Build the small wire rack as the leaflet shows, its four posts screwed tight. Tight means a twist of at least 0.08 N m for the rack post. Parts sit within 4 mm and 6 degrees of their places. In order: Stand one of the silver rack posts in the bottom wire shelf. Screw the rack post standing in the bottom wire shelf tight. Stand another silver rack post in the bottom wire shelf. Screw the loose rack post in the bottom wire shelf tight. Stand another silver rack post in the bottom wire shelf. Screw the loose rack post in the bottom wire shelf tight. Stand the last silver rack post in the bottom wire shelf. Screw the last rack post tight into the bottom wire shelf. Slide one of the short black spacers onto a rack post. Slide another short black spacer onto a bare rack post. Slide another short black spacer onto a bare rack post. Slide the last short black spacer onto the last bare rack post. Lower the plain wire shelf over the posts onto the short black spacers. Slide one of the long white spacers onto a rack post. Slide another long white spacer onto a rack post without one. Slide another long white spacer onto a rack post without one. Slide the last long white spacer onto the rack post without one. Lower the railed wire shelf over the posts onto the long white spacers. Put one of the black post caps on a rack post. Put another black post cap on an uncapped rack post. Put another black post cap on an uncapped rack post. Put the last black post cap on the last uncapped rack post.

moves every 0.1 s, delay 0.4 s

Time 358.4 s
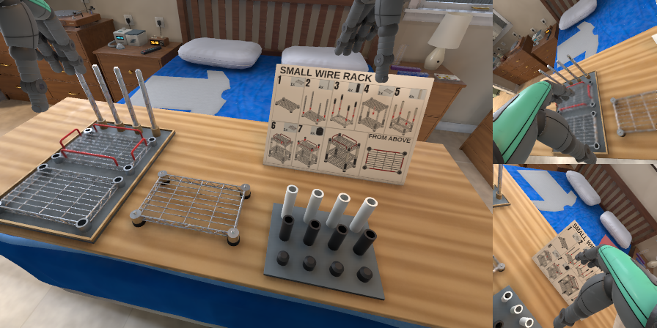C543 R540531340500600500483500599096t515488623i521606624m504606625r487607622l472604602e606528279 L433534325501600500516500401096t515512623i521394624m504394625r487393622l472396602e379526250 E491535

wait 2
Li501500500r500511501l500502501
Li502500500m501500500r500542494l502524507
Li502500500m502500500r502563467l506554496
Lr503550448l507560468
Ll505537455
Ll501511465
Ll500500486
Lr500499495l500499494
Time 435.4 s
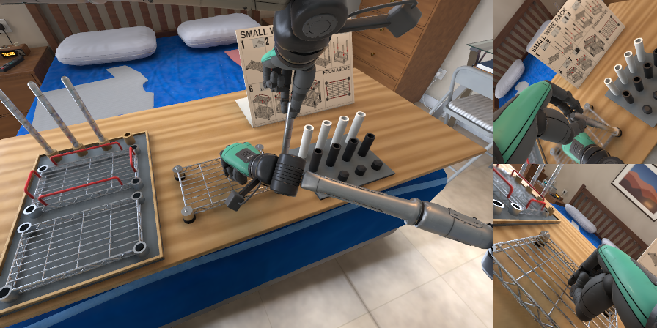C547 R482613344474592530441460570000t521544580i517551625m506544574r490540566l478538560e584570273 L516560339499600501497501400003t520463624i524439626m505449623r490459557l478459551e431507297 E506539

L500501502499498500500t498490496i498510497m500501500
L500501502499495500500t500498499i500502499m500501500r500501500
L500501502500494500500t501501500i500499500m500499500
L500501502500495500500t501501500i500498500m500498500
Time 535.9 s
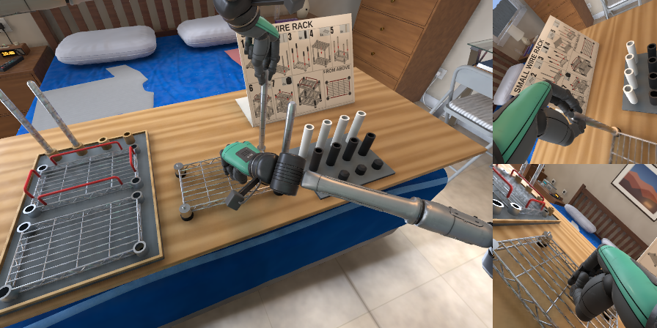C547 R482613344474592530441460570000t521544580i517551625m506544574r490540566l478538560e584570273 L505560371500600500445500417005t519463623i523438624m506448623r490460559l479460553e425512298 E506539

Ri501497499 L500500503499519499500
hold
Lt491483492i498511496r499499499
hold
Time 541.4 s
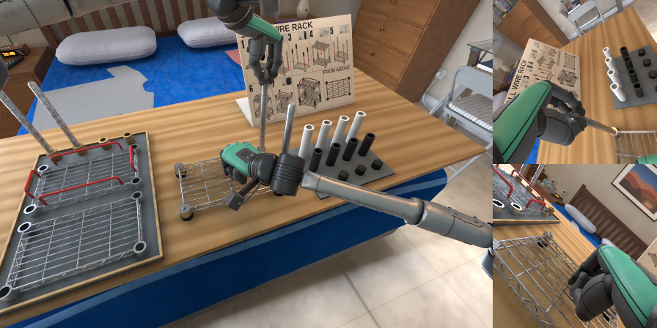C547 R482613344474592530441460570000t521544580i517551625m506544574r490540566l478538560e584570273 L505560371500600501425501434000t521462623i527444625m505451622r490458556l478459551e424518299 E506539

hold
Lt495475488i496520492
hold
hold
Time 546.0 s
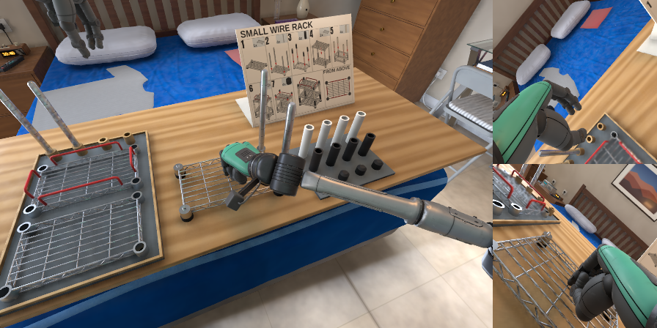C547 R482613343474592530441460570000t521544580i517550625m506544574r490540566l478538560e584570273 L411544374501600500509500400030t514476625i524431626m507430626r490460566l479461560e384514272 E506539

L448516503500481501500
L454515503499483501500
L464512503499487501500
Ri500501500 L476509503500491501500e502498503
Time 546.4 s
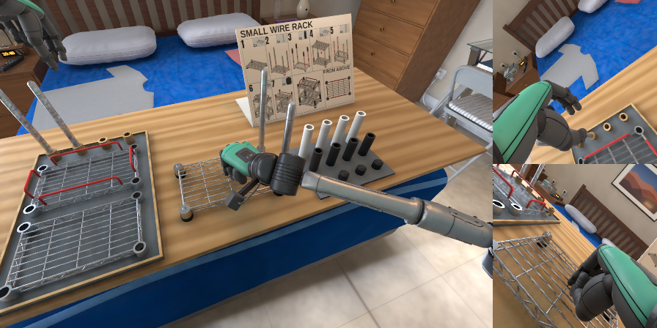C547 R482613343474592530441460570000t521544580i517550625m506544574r490540566l478538560e584570273 L389550374501600500536500407030t514476625i524431626m507430626r490460566l479461560e381517269 E506539

L488504503500495500500
L496501502500498500500
hold
L500502502
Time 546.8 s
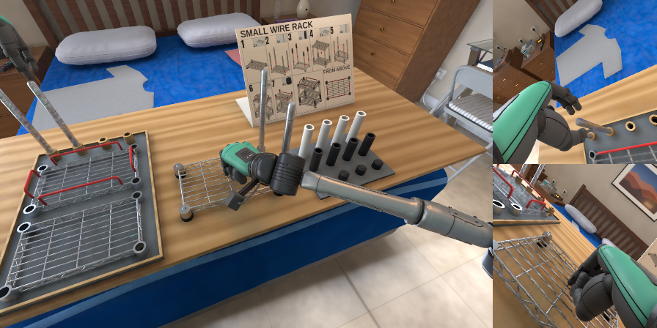C547 R482613343474592530441460570000t521544580i517550625m506544574r490540566l478538560e584570273 L372555375501600500556499417030t514476625i524431626m507430626r490460566l479461560e381519270 E506539

L500503503t501498500i500501500m500501500
L499508503t501494499i500503499m500503499r500500499l500500499
L498513502t500498500i500502500m500502500r500500501l500499500
L498519502r500500501
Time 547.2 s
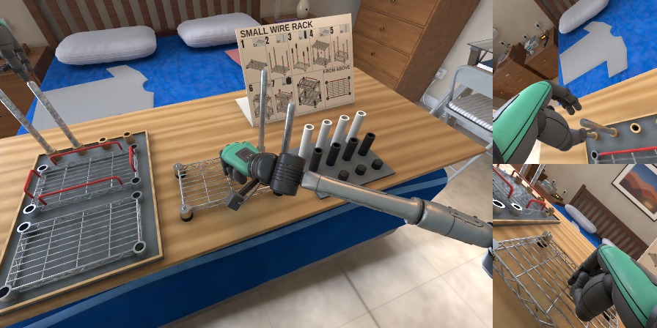C547 R482613343474592530441460570000t521544580i517551625m506544574r490540566l478538560e584570273 L370556375501600500558500419030t514476625i524431626m507430626r490460566l479461560e381518270 E506539

L498522502
L499520502
L500515502l500501500
L500508502
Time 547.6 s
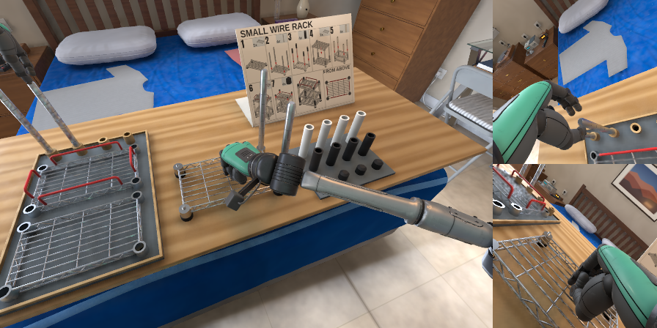C547 R482613343474592530441460570000t521544580i517551625m506544574r490540566l478538560e584570273 L369559375501600500558500419025t515473624i524433625m507432625r490460566l479461560e381519270 E506539

hold
Ri500499499
Lt500496500i500503500m500503500
Lt500494500i500505500m500506500
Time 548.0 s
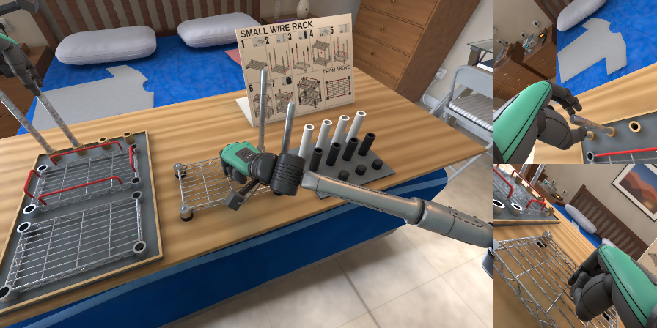C547 R482613343474592530441460570000t521544580i517551625m506544574r490540566l478538560e584570273 L369565375501600500558500418026t515474625i524433626m507432626r490460566l479461560e380521270 E506539

Li500506500
Lt500495500i500506500m500506500
Lt500495500i500506500m500506500
Lt500495500i500506500m500506500
Lt500500499i500506499m500501499
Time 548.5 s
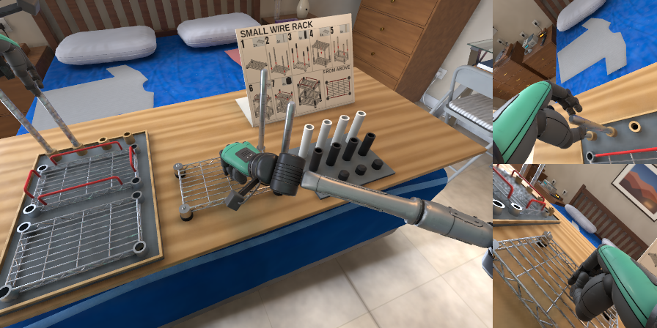C547 R482613343474592530441460570000t521544580i517551625m506544574r490540566l478538560e584570273 L369566375501600500558500418020t515470625i524435626m507435626r490460566l478461560e380522270 E506539

L500502502t500496499i500502499m500503499
Ri500498499 Lt501491497i499502499m499504498r500500498l501499499
Lt501491498r500500497l501500497
Lr500500497l501500497
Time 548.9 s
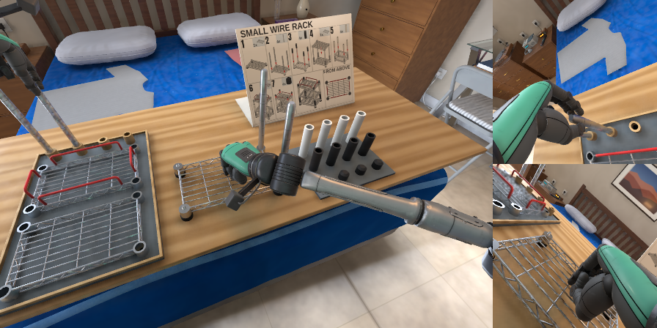C547 R482613343474592530441460570000t521544580i517551625m506544574r490540566l478538560e584570273 L369566375501600500558500419010t515467625i524442626m507441626r490460566l478461560e380522270 E506539

Lr500500497
Ri500498499 Ll500499498
hold
Lr500499498
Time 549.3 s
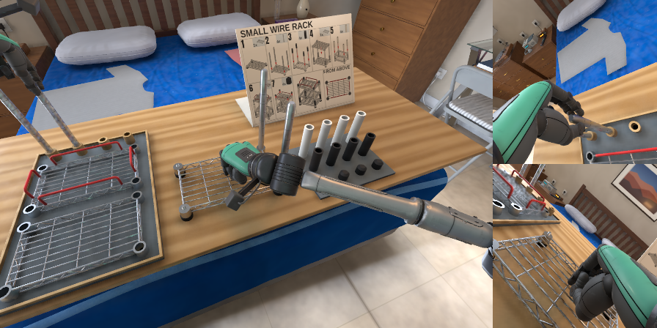C547 R482613343474592530441460570000t521544580i517551625m506544574r490540566l478538560e584570273 L369566375501600500558500419008t515466625i524443626m506442626r490460565l479461559e380522270 E506539

L500501502
L500496502
L500490502
L502481502500498500500
L506475501500495500500t499494499l500500499
L513473499500489500500t499493498i499504499
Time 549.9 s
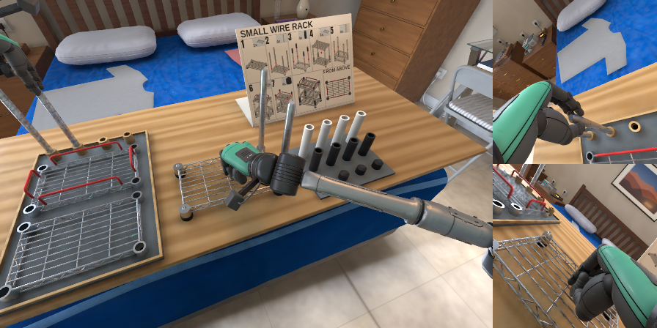C547 R482613343474592530441460570000t521544580i517551625m506544574r490540566l478538560e584570273 L369566375501600500558500419008t515466625i524443626m506442626r490459561l479460555e380522270 E506539

L521475497499483500500t500492498r500499499
Ri500497499 L527476496499480501500t500491497m500505498l500499499e512483509
L531477495499479501500r500499498e514482509
L536480493500479501500l500499499e515483511
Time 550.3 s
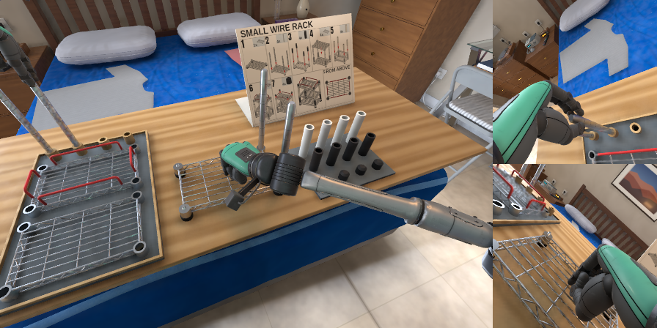C547 R482613343474592530441460570000t521544580i517551625m506544574r490540566l478538560e584570273 L370559375501600500561500420008t515466625i524443626m506442626r490459561l479460555e381520270 E506539

L541486491499479500500e517486514
L543489491499479500500e519487515
L544492491499479500500e521488516
L544494491499479500500e523490517
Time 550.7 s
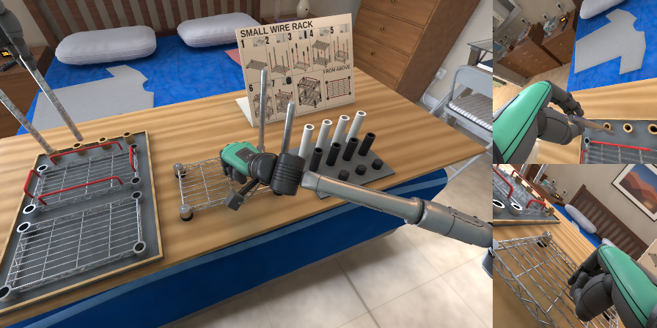C547 R482612343474592530441460570000t521544580i517551625m506544574r490540566l478538560e584570273 L380548372500600500579500438008t515466625i524443626m506442626r490458559l478459554e385514273 E506539

L544496491499479500500e526490518
L544499491499479500500e527492518
L545501491499479500500e530490517
L545505491499479500500e532488515
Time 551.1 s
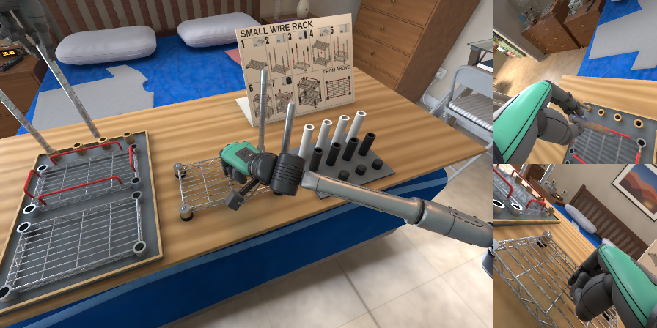C547 R482613343474592530441460570000t521544580i517551625m506544574r490540566l478538560e584570273 L396543368500600501593500464008t514466625i524443626m506442626r490458558l478459553e392508278 E506539

L544507490499479500500e534488514
L544507491499479499500e537487512
L543508491499480499500e539486510
Ri500497498 L540511492499483500500e536489508
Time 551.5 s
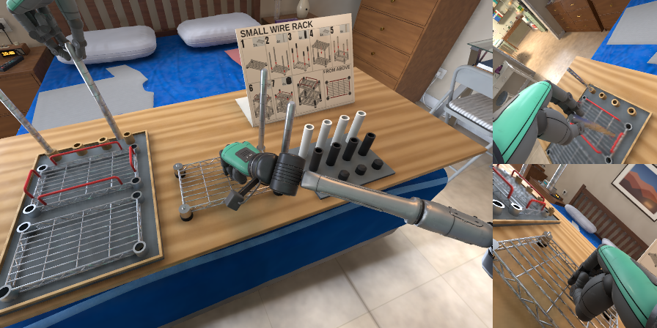C547 R482613343474592530441460570000t521544580i517551625m506544574r490540566l478538560e584570273 L414542363500600501600500493008t514466625i524443626m506442626r490458558l478459553e402505285 E506539

L536514492499486500500e529495507
L529518494499492500500e520500505
L522518496
L515516498
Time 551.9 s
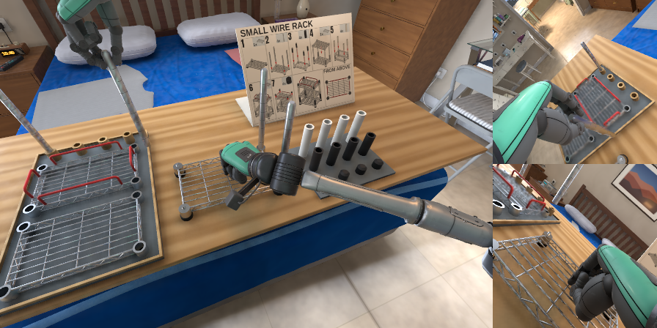C547 R482612343474592530441460570000t521544580i517551625m506544574r490540566l478538560e584570273 L432544358500600501598500522008t514466625i524443626m506441626r490458558l478459553e417499290 E506539

L511512499
L506510500500499499500
L502509501
hold
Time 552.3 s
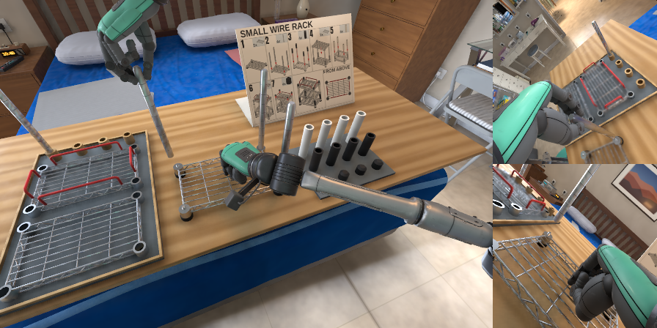C547 R481612343474592530441460570000t521544580i517551625m506544574r490540566l478538560e584570273 L445550355499600500594500534008t514466625i524443626m506441626r490458558l478459553e426498292 E506539

L500503502
L500501502
Ri500498499
hold
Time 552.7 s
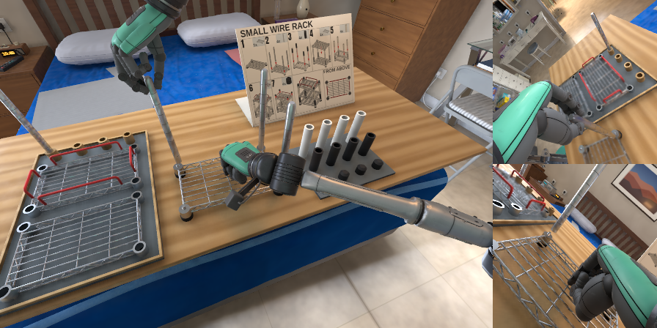C547 R482612343474592530441460570000t521544580i517550625m506544574r490540566l478538560e584570273 L448555354500600500594500535008t514466625i524443626m506441626r490458558l478459553e426500293 E506539

L500502502499500501500
L500503502499500502500
L501504502499500503500t500492498i499505498
Ri500499499 L501504502
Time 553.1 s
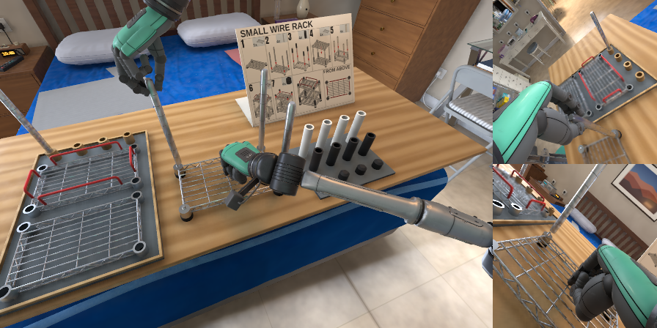C547 R482612343474592530441460570000t521544580i517550625m506544574r490540566l478538560e584570273 L448555354500600500594500535008t514466625i524443626m506441626r490458558l478459553e426500293 E506539

hold
hold
hold
hold
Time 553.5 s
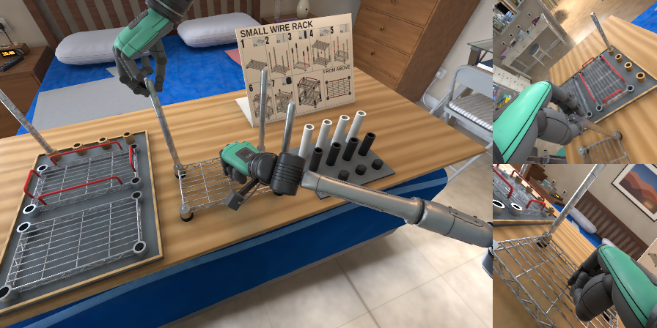C547 R482612343474592530441460570000t521544580i517550625m506544574r490540566l478538560e584570273 L448556354498600500594502535008t514466625i524443626m506441626r490458558l478459553e428500294 E506539

L501501502
L502501503
L503501503
Ri500500499 L502500503500500501500
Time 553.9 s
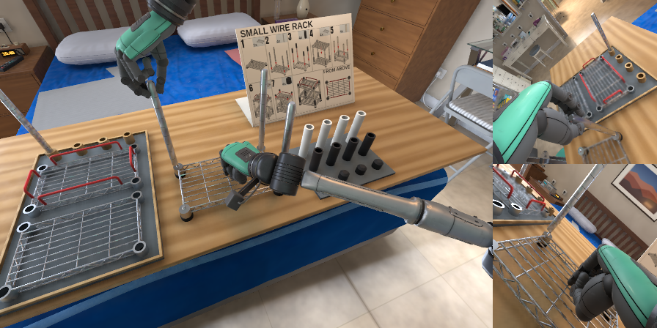C547 R482612343474592530441460570000t521544580i517550625m506544574r490540566l478538560e584570273 L448556354497600499594503535008t514466625i523444625m506442626r490458558l478459553e428501294 E506539

L501500502
hold
hold
L499501502499500499500
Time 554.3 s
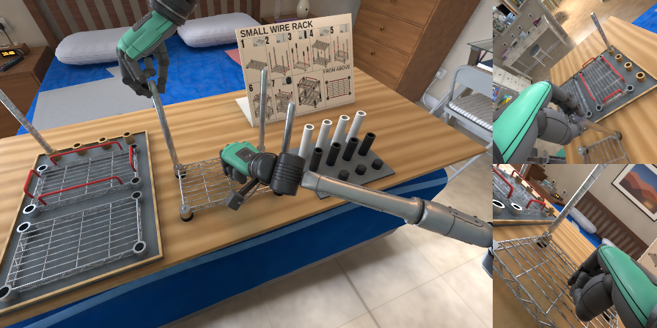C547 R482612343474592530441460570000t521544580i517550625m506544574r490540566l478538560e584570273 L449556354497600499594503535008t514466625i523444625m506442626r490458558l478459553e429501294 E506539

L498501502499500498500
L497502501500500497500
L497502501
hold
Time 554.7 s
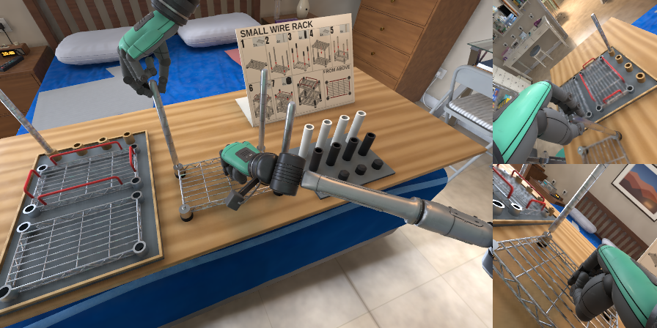C547 R482612343474592530441460570000t521544580i517550625m506544574r490540566l478538560e584570273 L449556354496600500594503535008t514466625i523444625m506442626r490458558l478459553e429501294 E506539

L499501502
hold
Ri500500499 L500501502499500499500
hold
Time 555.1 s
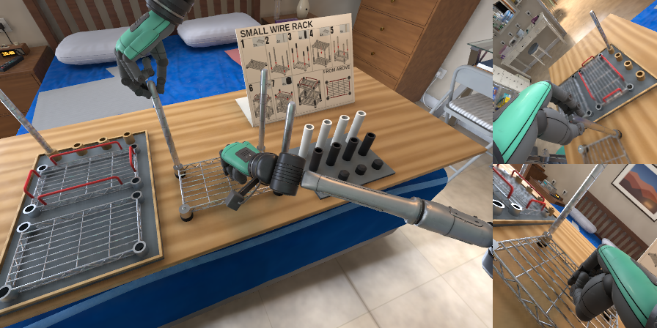C547 R482612343474592530441460570000t521544580i517550625m506544574r490540566l478538560e584570273 L448556354499600500594501535008t514466625i523444625m506442626r490458558l478459553e427501294 E506539

Lt502492498
hold
hold
L500501502
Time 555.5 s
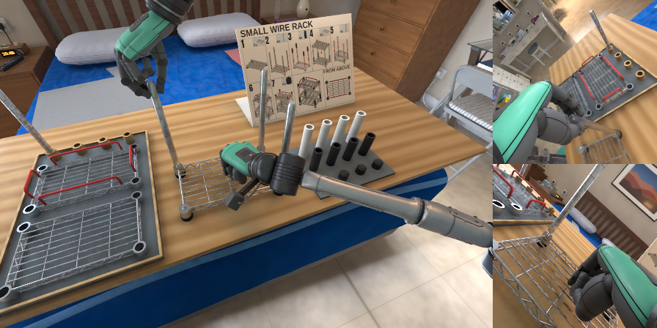C547 R482612343474592530441460570000t521544580i517551625m506544574r490540566l478538560e584570273 L448556354500600499594500535008t514466625i523444625m506442626r490458558l478459553e427501294 E506539

L500502502
L500504502
L500505502
L500505502
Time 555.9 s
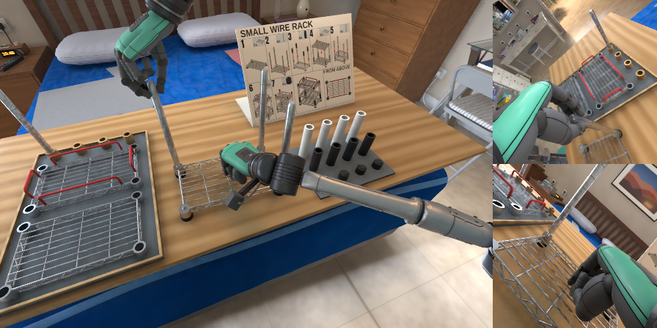C547 R482612343474592530441460570000t521544580i517551625m506544574r490540566l478538560e584570273 L448557354500600499594500535008t515466625i523444625m506442626r490458558l478459553e427501294 E506539

L500504502
Ri500500499 L500504502
L500500502
hold
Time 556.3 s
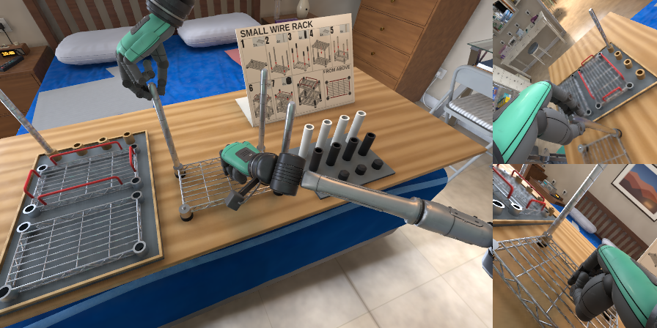C547 R482612343474592530441460570000t521544580i517551625m506544574r490540566l478538560e584570273 L448558354500600499594500535008t515466625i523444625m506442626r490458558l478459553e427501294 E506539

hold
Lt500492498
hold
hold
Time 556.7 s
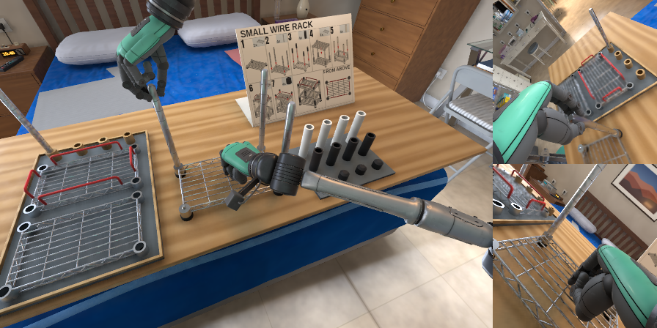C547 R482612343474592530441460570000t521544580i517551625m506544574r490540566l478538560e584570273 L448558354500600499594500535008t515466625i524443625m506441626r490458558l478459553e427501294 E506539

L501501502501500501500t500490497i499505498m500506498r499500499l501500499
L501501501501501501500t500489497i499506498r499499498l500500498
L501501501501504500500
L500501501500509499500m500506497
L500501501500517500500
L500501502500526500500
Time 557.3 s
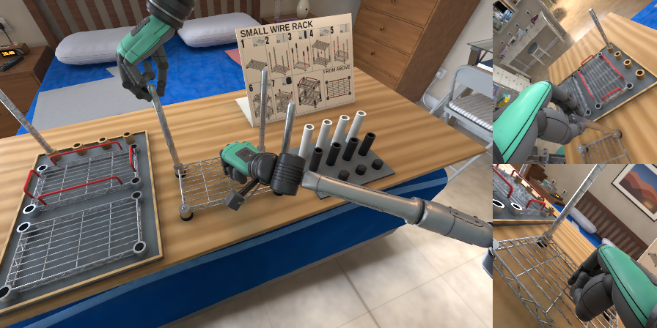C547 R482612343474592530441460570000t521544580i517551625m506544574r490540566l478538560e584570273 L448558354499600500594501535008t515465625i524443625m506441626r490458558l479459553e426501294 E506539

L501501502500537500500e478488486
L501501502499545499500
L500500501499548499500
Ri500499499 L500501501500549499500
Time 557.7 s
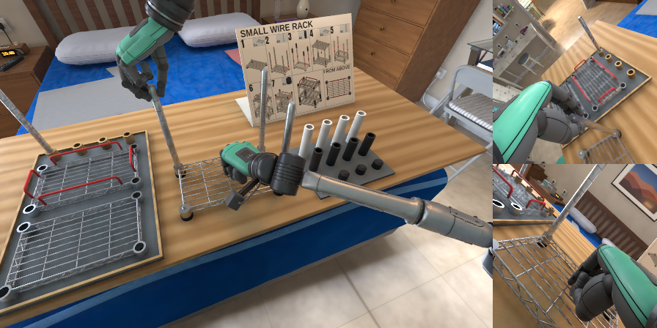C547 R482612343474592530441460570000t521544580i517551625m506544574r490540566l478538560e584570273 L448558354499600501598501519007t515465625i524443625m506442626r490457557l478459551e424500292 E506539

L501501501500549499500
L501501502500549499500
L500501502500549500500
L500500502500549500500
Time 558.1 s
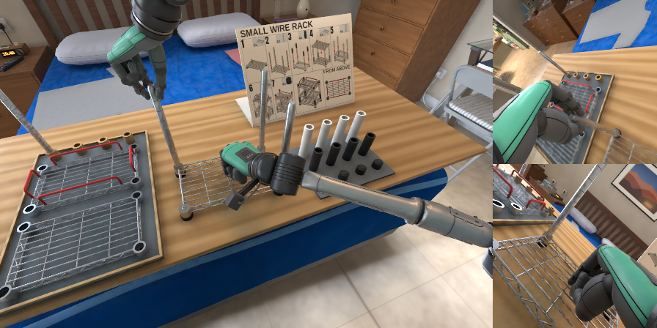C547 R482612343474592530441460570000t521544580i517551625m506544574r490540566l478538560e584570273 L448558354500600500591500458007t515465625i524443626m506441626r490457557l478459551e413496286 E506539

L500501502500549499500
L500501502500549499500
L500501501500549499500e478520483
L500501501500549499500
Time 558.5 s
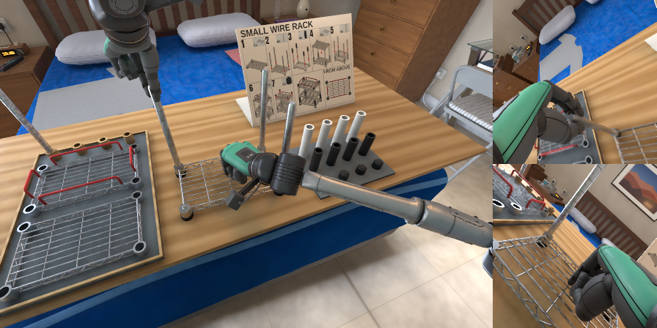C547 R482612344474592530441460570000t521544580i517551625m506544574r490540566l478538560e584570273 L449558354500600500543500410007t514465625i524444625m506441626r490457557l478459551e396501277 E506539

L500501502500549499500
L500501502500550499500
L500501502500550499500
L500501502500550499500
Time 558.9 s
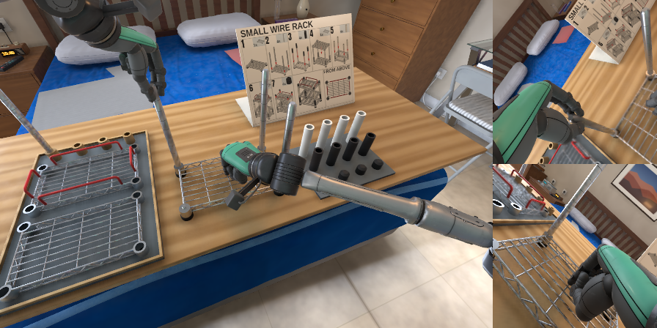C547 R482612344474592530441460570000t521544580i517551625m506544574r490540566l478538560e584570273 L449558353500600500476500403007t514465625i524444625m506441626r490457557l478459551e384510269 E506539

L500501502500550500500e517505524
L500501502500550500500
L500501502500550500500
L500501502500550499500e535503534
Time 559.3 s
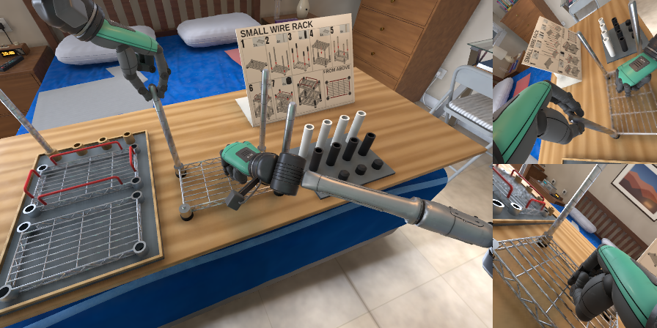C547 R482612344474592530441460570000t521544580i517550625m506544574r490540566l478538560e584570273 L448558353501600500420501440007t514466625i524444625m506442626r490457557l478459551e382516270 E506539

Ri500500499 L500501502500550500500
L501501502499548500500
L501501502499542501500e544501527
L501501502499533501500
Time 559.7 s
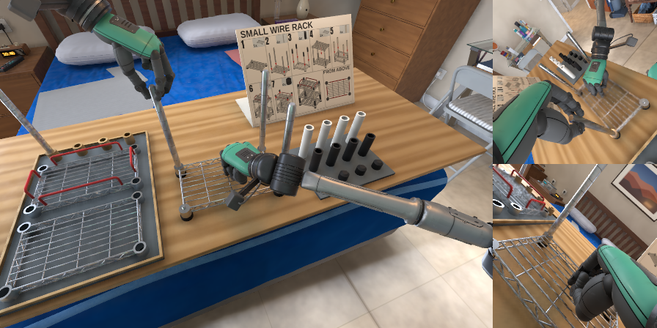C547 R482613344474592530441460570000t521544580i517551625m506544574r490540566l478538560e584570273 L448558354501600500400501505007t515466625i524444625m506442626r490457557l478459551e390519281 E506539

L501500502500520501500
hold
Ri500501500 L500500501
hold
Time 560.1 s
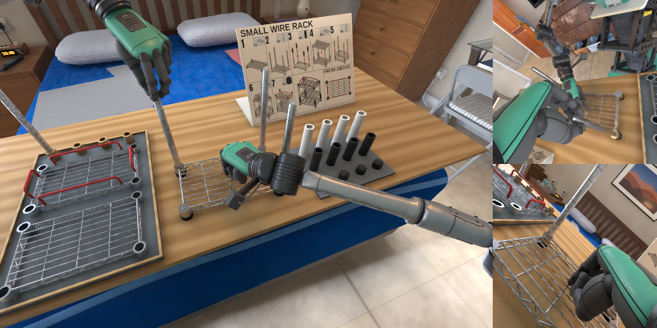C547 R482612343474592530441460570000t521544580i517550625m506544574r490540566l478538560e584570273 L448558353502600500422501562007t515466625i524444625m506442626r490457557l478459551e407520293 E506539

hold
L500501502499498502500t500491498i499504499m500503499r500500499
L500501502499495502500t500497499i500501499m500501499
L500501502500487502500t500501500i500499500m500499500r500500501
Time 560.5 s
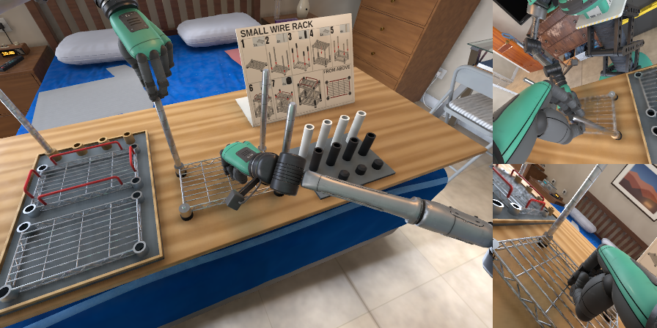C547 R482612343474592530441460570000t521544580i517550625m506544574r490540566l478538560e584570273 L449558353502600500430501571007t515466625i524444625m506442626r490457557l478459551e412520296 E506539

L500501501500478501500t500501500m500499500r500500501e476497488
L500501501500465500500t500501500i500498500m500498500
L499501502500453500500t500502500i500497500m500497500e454495469
L499501502500447500500t501504499i500494500m500494500r500500501l500501501
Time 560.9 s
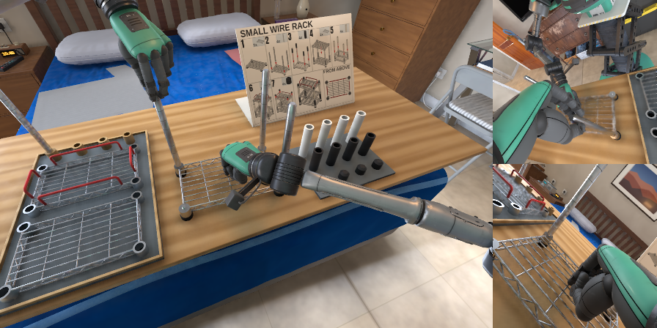C547 R482612343474592530441460570000t521544580i517550625m506544574r490540566l478538560e584570273 L449558354500600499426501568009t515467625i524444625m506442626r490457556l478459551e412520296 E506539

Ri500501500 L500501501500445500500t500507499i500491500m500493500r500500502l501502503
L500501501501445500500t500504499r500503504l501501505e465494463
L500501501501445500500r500501503
L500501501501447500500l500500502
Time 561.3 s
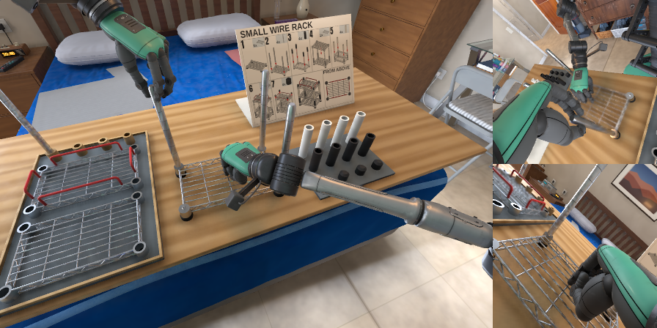C547 R482613344474592530441460570000t521544580i517551625m506544574r490540566l478538560e584570273 L449558354500600500402500521014t515470625i524441625m506439626r490457557l478459551e399519288 E506539

L501501502500449500500r500500502l500500502
L501501503500450500500e496487488
L501501503500451500500r500500502
L500501502500449501500r500500502l501500502
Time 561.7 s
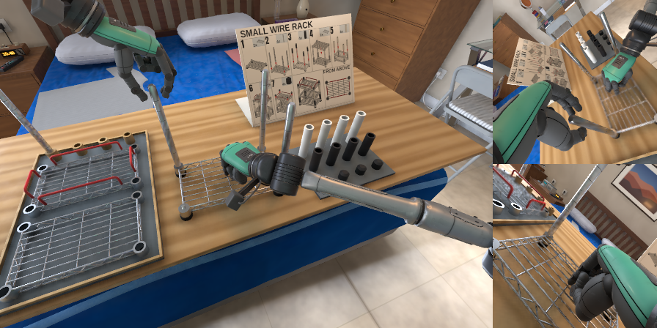C547 R482613343474592530441460570000t521544580i517551625m506544574r490540566l478538560e584570273 L449558353500600500415500448026t515474624i524433625m506433626r490459561l478460556e384517274 E506539

L500501502500447501500r500500502
L500500503500445501500t500499500r500500502
L500501503500445501500
Ri500499499 L500501503500445501500r500501501
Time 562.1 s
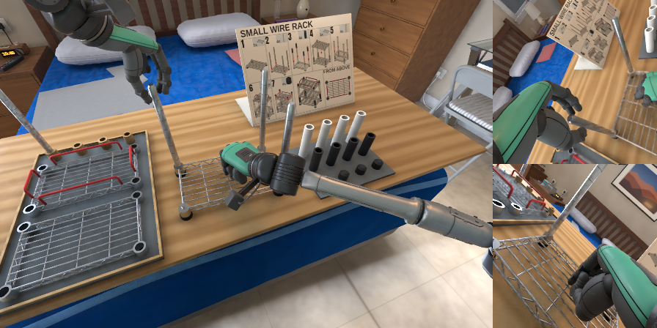C547 R482612343474592530441460570000t521544580i517552626m506544574r490540566l478538560e584570273 L449558353501600500468500405026t515474624i524433625m506433626r490459563l478460558e382512268 E506539

L499502503499445501500
L499501503499445501500e547487529
L500502502498445501500
L501501502498445501500e549494524
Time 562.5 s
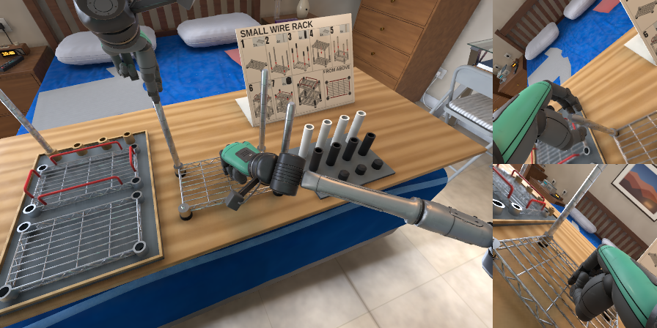C547 R482612343474592530441460570000t521544580i517552626m506544574r490540566l478538560e584570273 L449558353501600501541501409025t515474624i524433625m506433626r490459565l479461559e390505275 E506539

L500502501498445501500m500501499
Ri500498499 L500500502499451502500t500499500i500501500m500502499
L500501502499461501500t500495499i499503499m500503499r500500499l500500499
L500501502500473500500t500498500i500502500m500502500r500500501l500501500e518507509
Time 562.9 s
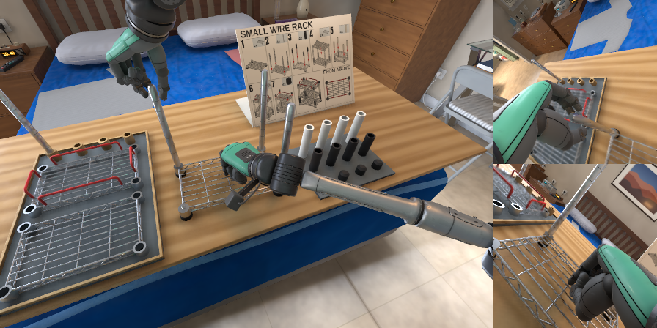C547 R482613343474592530441460570000t521544580i517552626m506544574r490540566l478538560e584570273 L449558354501600501593500463025t515473624i524433625m506433626r490460566l479461559e407500286 E506539

L500502501500484500500t500498500i500501500r500499500
L500501501500492500500t500495499i500502500m500502500r500499498l500500499
L500501502t500501500i499500500m500500501r500499500l501500500
Lt500497499i500502499m500502499r500500499l501500499
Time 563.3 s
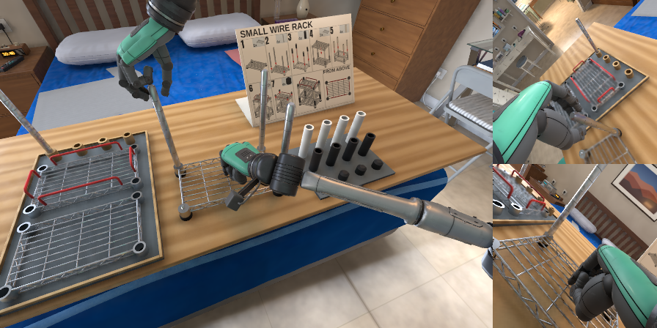C547 R481613343474592530441460570000t521544580i517551625m506544574r490540566l478538560e584570273 L449558354500600500597500525021t515471624i523435625m506435625r490460565l479461559e422502293 E506539

Lt500502501i500500501m500499500r500501501l500500501
Ri501497499 Lt500503501i501498501m500501500l500500501
Lt500498501i500503501m500503501
L499501501499501500500t500496500i500506499m500504500
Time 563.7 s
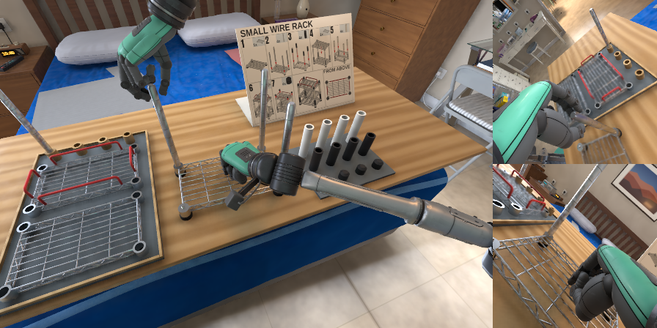C547 R482612343474592530441460570000t521544580i517551625m506544574r490540566l478538560e584570273 L449558354500600501594500535018t515469624i523436625m506436625r490459565l479461559e425503294 E506539

L498501501t500495500i500507500m500505500
L499501502500502500500t500495500i500501500m500505500
L500501502500503500500t500496500m500505500
L500501502500505500500t500501500m500503500
L499501502500512500500t500496498i499507498m500502498
